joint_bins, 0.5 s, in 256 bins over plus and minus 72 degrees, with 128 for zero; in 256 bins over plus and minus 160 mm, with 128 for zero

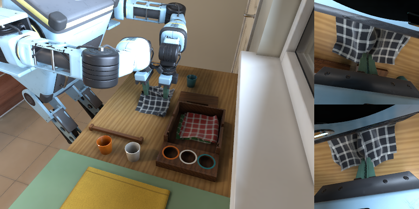R joints 119 2 -104 105 81 -77 95, 378 67 45, 6 2 -100, 16 -99 -1, 3. L joints 114 27 -98 104 84 -80 -93, 467 86 41, -3 -1 -100, -17 99 -1, 3. Torso joints 360. Base. Camera 767 -633 605, -34 71 -62, 90 43 0

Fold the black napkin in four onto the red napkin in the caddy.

140 145 138 136 142 123 75 12 138 128 137 129 140 120 169 0 129 128 128 128
